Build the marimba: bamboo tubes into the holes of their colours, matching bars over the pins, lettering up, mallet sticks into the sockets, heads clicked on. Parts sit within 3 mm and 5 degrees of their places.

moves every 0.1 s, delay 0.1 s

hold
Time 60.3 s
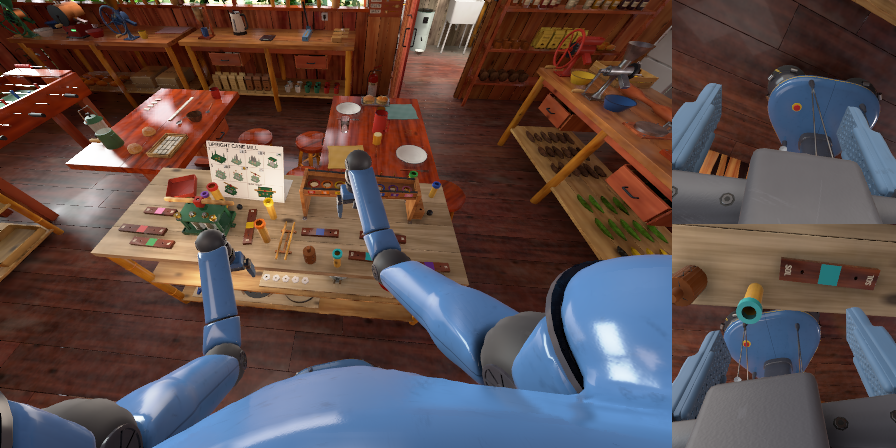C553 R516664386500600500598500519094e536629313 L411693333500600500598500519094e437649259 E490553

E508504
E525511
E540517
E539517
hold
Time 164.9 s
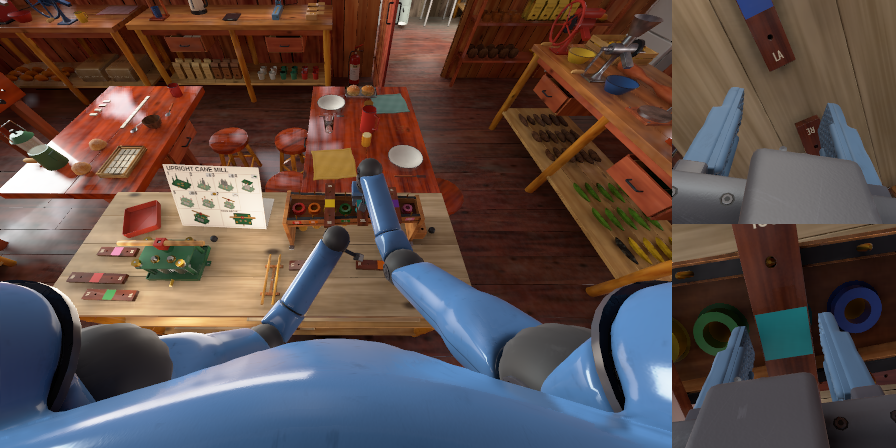C558 R526680392500598521600500502054e543631302 L495694339491597523553485584062e458650259 E500557

R509483499501487501500
R510491499501484502500
R511496497501482503500
R511498497501482503500
R511499495501483502500
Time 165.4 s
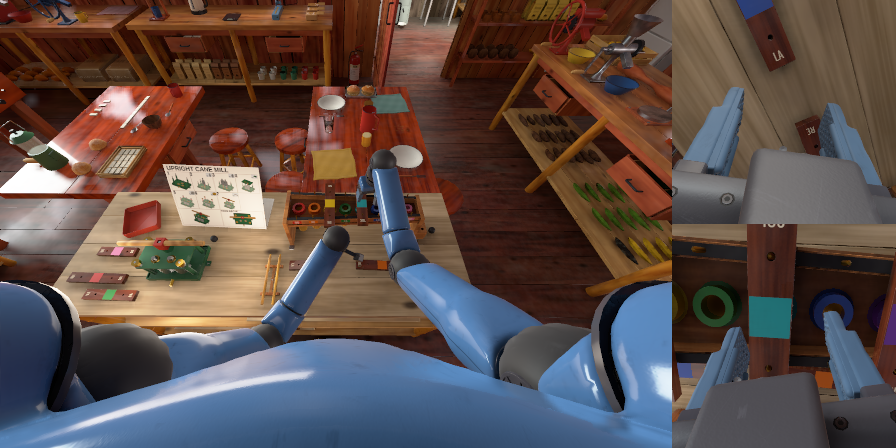C558 R530672391491597522596503527062e547632301 L495694339491597523553485584062e458650259 E500557

R510500493501483502500
R509501491501483502500
R509501489501483502500
R509500487501482503500
R509500485502482503500
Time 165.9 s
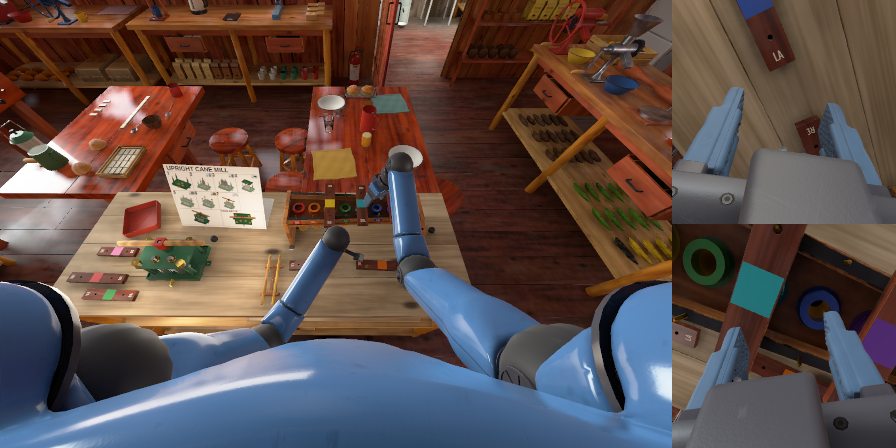C558 R536672387480596519582506557062e552635299 L495694339491597523553485584062e458650259 E500557

R509500484502483503500
R509501483502483503500
R509500483502483502500
R509500482502485502500
R507499485502488502500
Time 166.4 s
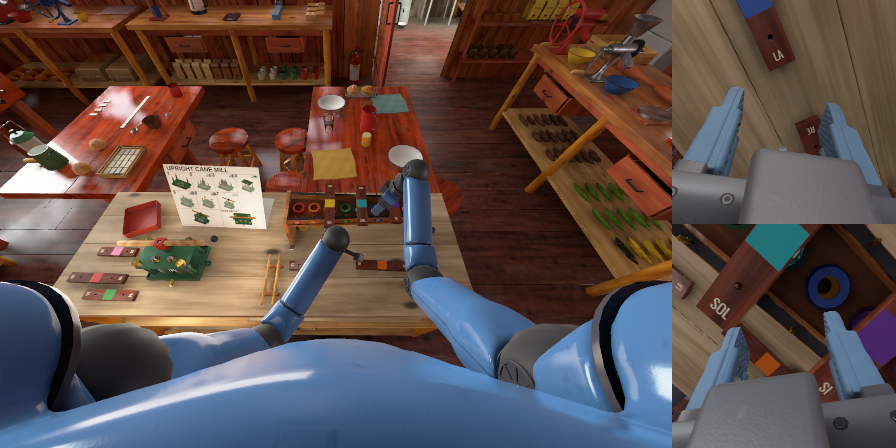C558 R541672379469594514558507581062e557638293 L495694339491597523553485584062e458650259 E500557

R505499489501491501500
R502500494
R501500499500499500500
hold
hold
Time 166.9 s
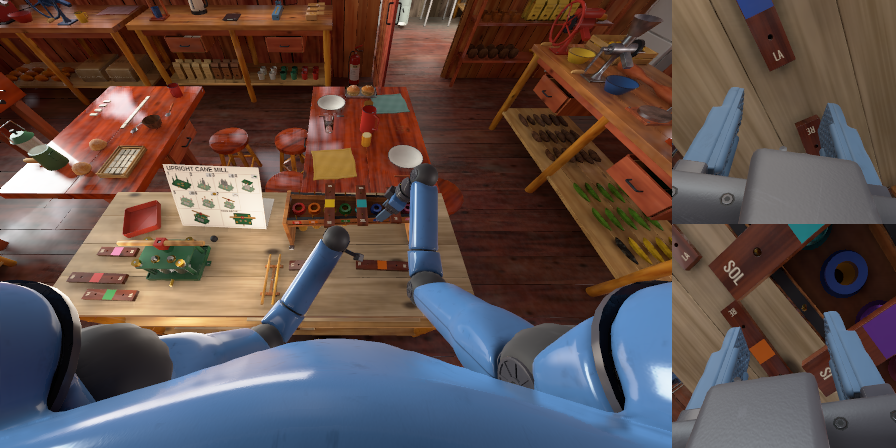C558 R544672374466593511546506589062e559640291 L495694339491597523553485584062e458650259 E500557

hold
B500505503
B501514508
R498499500500500500500 B502525515
R494499500 B503535521
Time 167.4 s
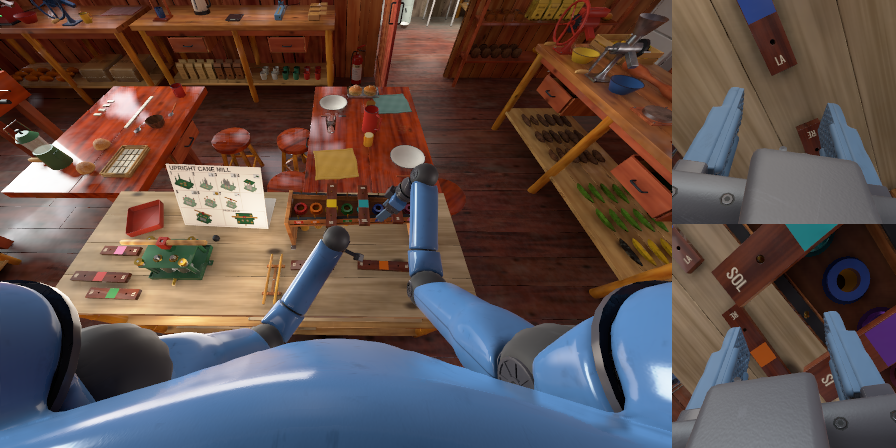C558 R543672374465593511546506589062e556640291 L494694339490597523553486584062e456650259 E500557

B504544526
B504550531
B504556535
B504560537
B504562538
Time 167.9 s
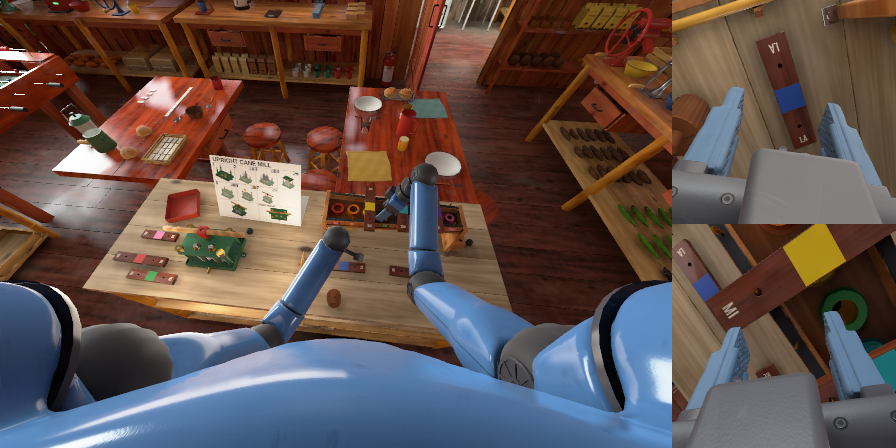C558 R543672374466593511546506589062e559640290 L495694339491597523553486584062e458650258 E500557

B504563539
B504563538
B504561537
B504556535
B504550531
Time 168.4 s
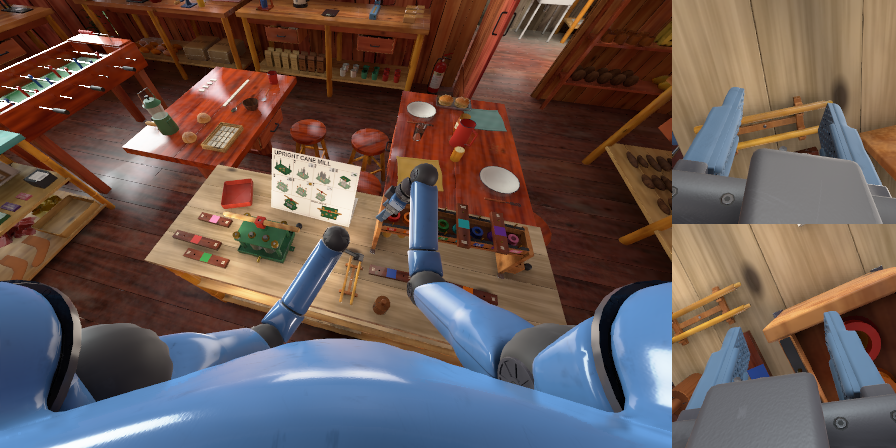C558 R544672374466593511546506589062e559640290 L495694339491597523553485584062e458650259 E500557

B503542526
B503534521
B502524515
B501515509
B501506504
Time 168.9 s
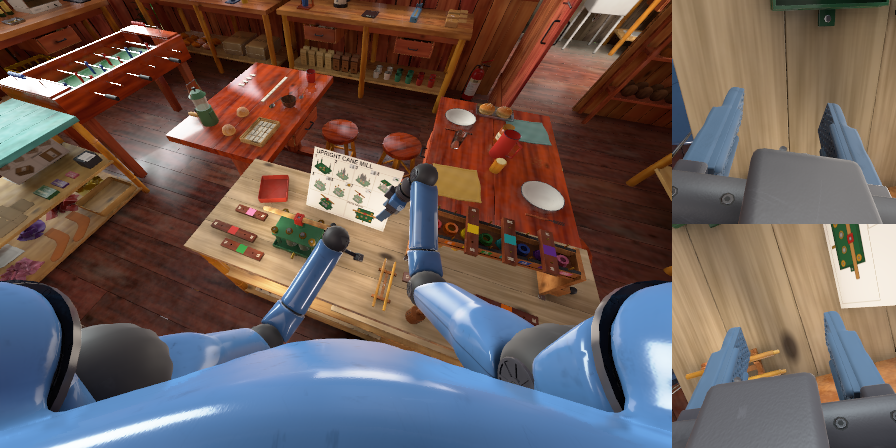C558 R544672374466593511546506589062e560640291 L496694339491597523553485584062e459650259 E500557

B502505501
B505510499
B508518499
L496501501500500499500 B510525500
B512532500
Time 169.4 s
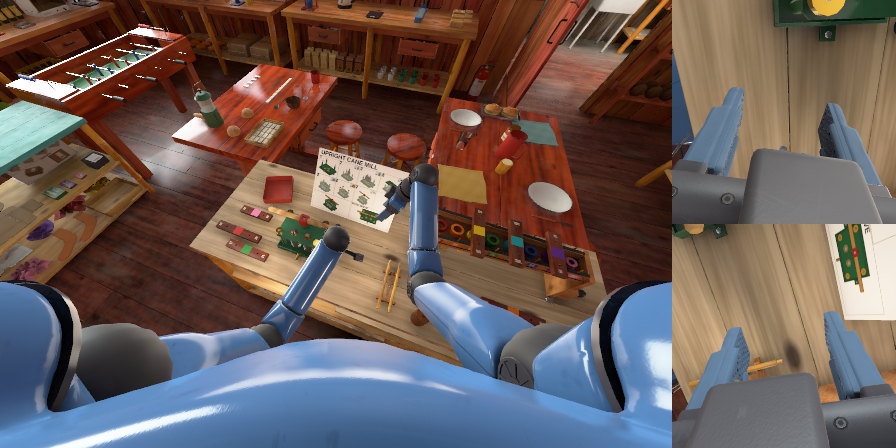C558 R542672374465593511546506589062e556640291 L494694339490597523553485583062e455650260 E500557

B515539500
B518544500
B519548500
B521552500
B522556500
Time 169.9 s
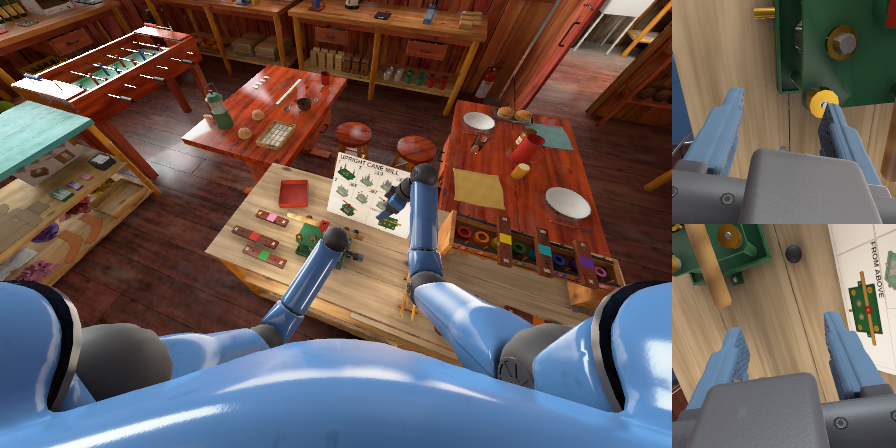C558 R543672374466593511546506589062e558640291 L495694339491597523553485584062e457650259 E500557

B524560500
B525563500
B526565500
B526566500
B526566500
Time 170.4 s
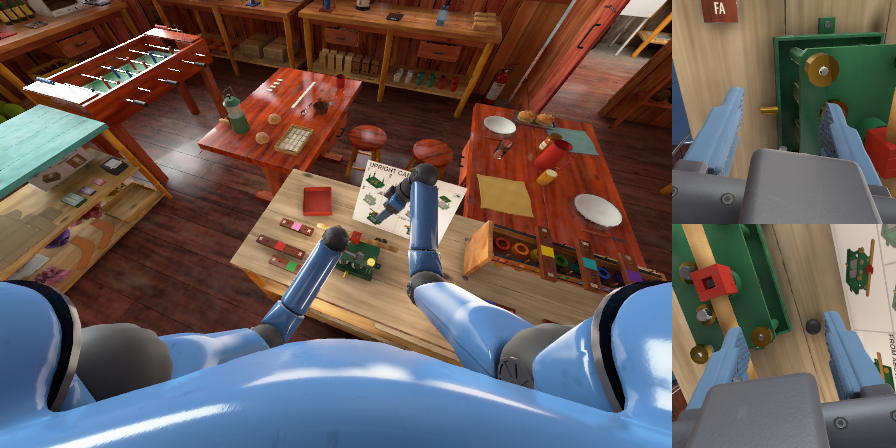C558 R543672374466593511546506589062e559640291 L495694339491597523553485584062e458650259 E500557

B526565500
B526564500
B525562500
B524560500
B522556500
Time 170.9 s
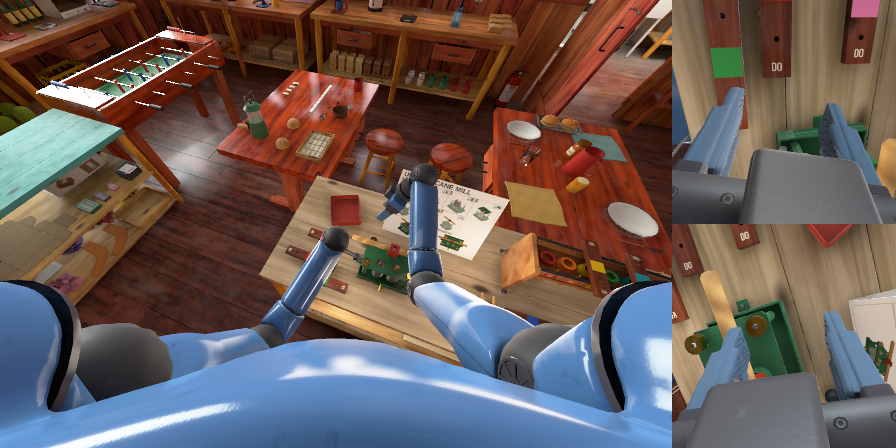C558 R543672374466593511546506589062e559640291 L495694339491597523553485584062e458650259 E500557

B520553500
L501499499 B519548500
B517542500
B515536500
B512531500
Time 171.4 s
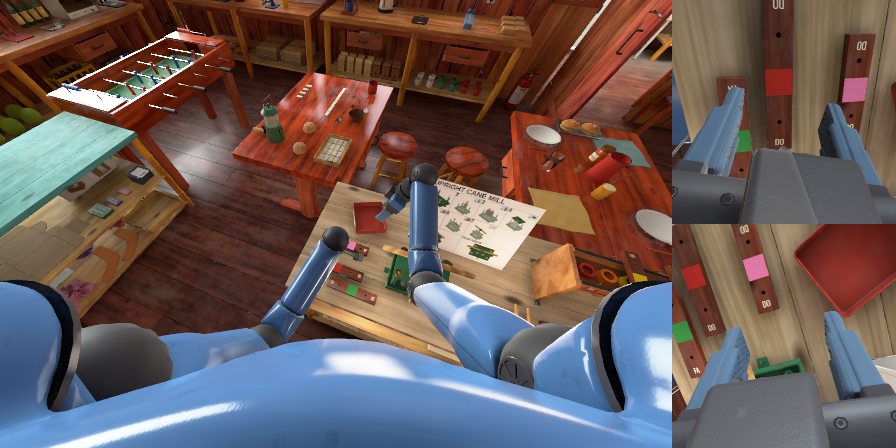C558 R544672374466593511546506589062e560640291 L495694339491597523553485584062e459650259 E500557

B510525500
B507518500
B504510500
hold
hold
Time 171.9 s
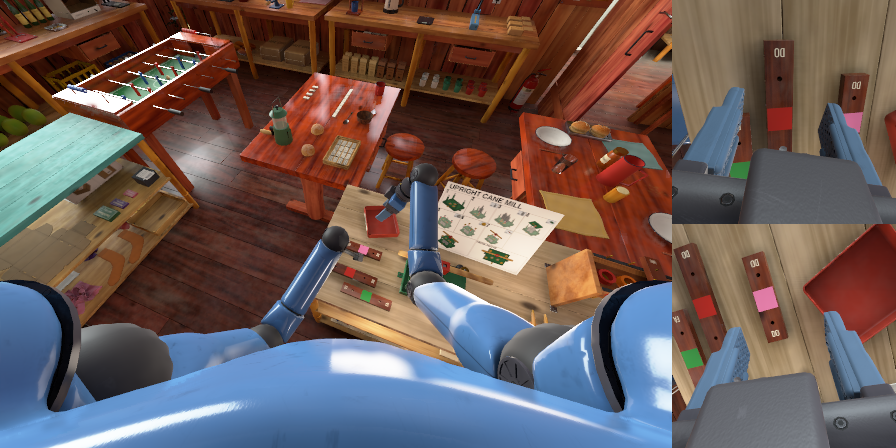C558 R544672374466593511546506589062e560640290 L496694339491597523553485584062e459650258 E500557

hold
hold
hold
hold
hold
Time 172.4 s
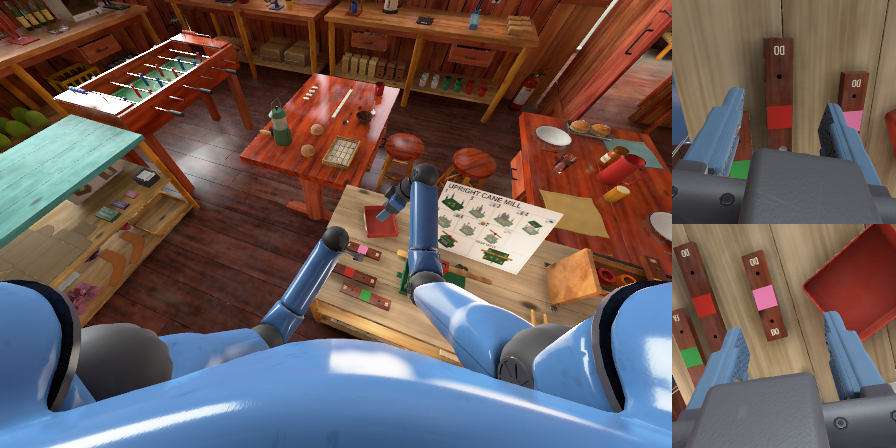C558 R543672374465593511546506589062e558640291 L495694339491597523553485584062e457650259 E500557

hold
hold
hold
R500502500 L500502500
R499509500e500509500 L499509500e500509500
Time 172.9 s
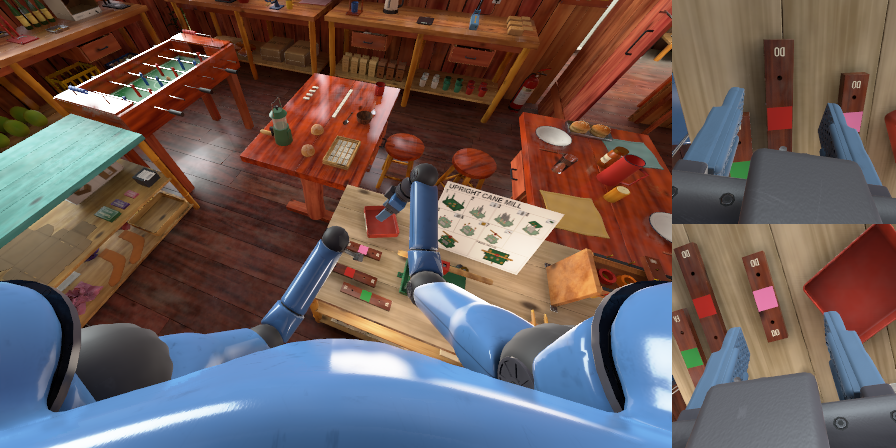C558 R543672374466593511546506589062e558640291 L495694339491597523553485584062e457650259 E500557

R499518500e500518500 L499518500e500518500
R500523500e500522499 L500523500e500522500
R500524500e500521499 L501524500e500521500
R501523500e500521499 L500522500e500520499
R500520499e500520500 L500520499e500520500
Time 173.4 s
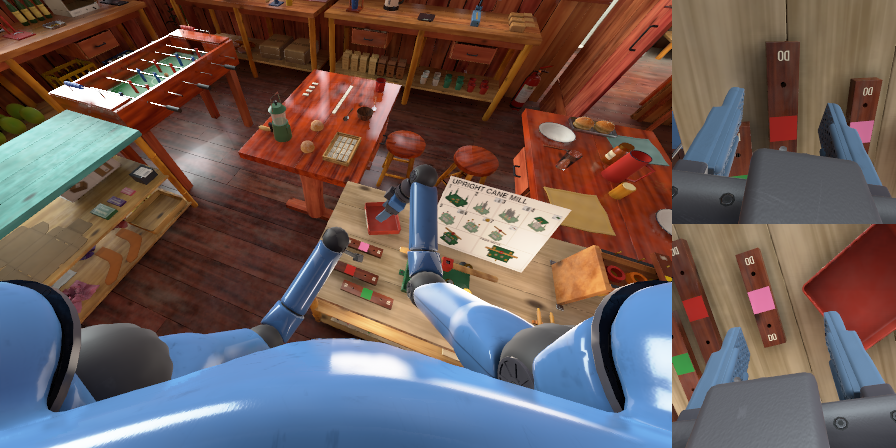C558 R543674374466593511546506589062e559640290 L495696339491597523553485584062e458650259 E500557

R500516499e500520501 L500517499e500520500
R500511500e500517502 L500511500e501518501
hold
R500499500
hold
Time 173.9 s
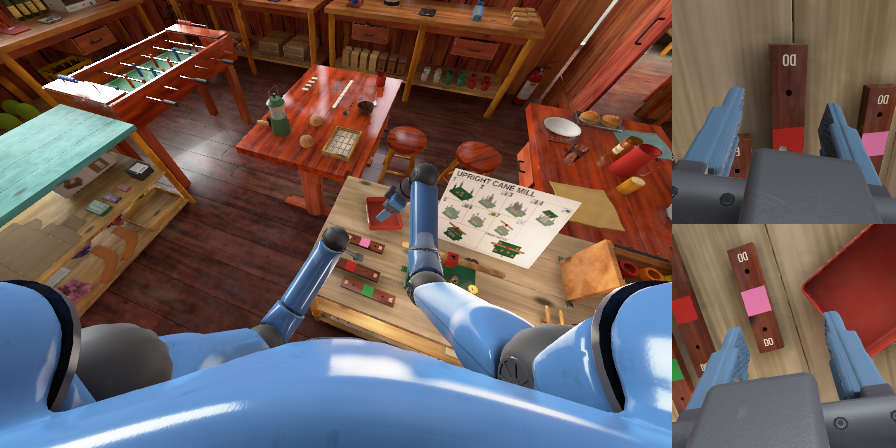C558 R544672374466593511546506589062e559640291 L495694339491597523553485584062e458650259 E500557

hold
hold
L506503498499498501500
L515506497497496502500
L524509497495494503500
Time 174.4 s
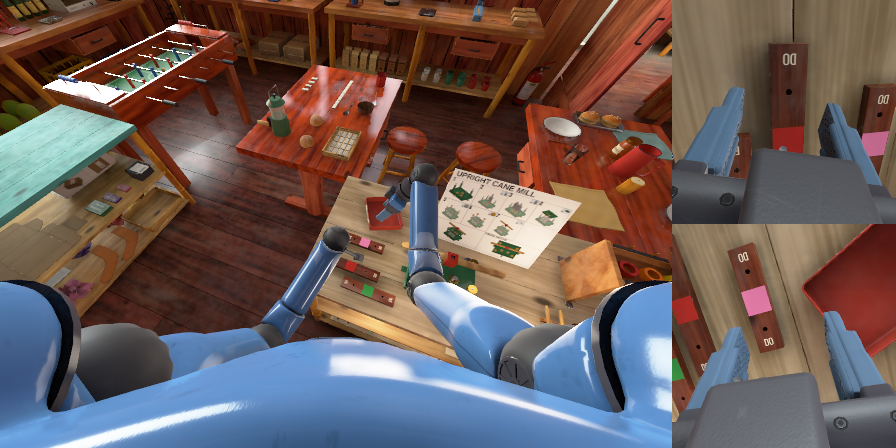C558 R544672374466593511546506589062e559640291 L496695339490597522552486584062e458650260 E500557

L531512496494492503500
L533514495494491503500
R500500500 L529515495495492503500
L521513496496494502500
L513510497498496501500
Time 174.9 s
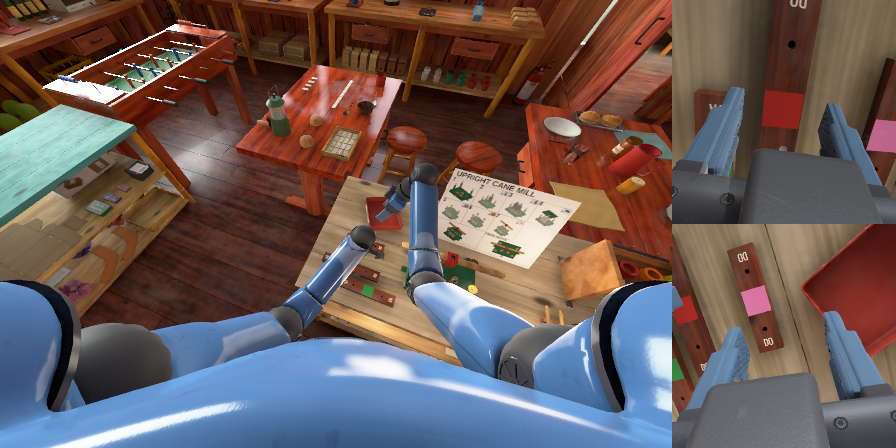C558 R543672374466593511546506589062e558640291 L511702337482598511540498592062e470645269 E500557

L506505499
hold
hold
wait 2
L499500500
hold
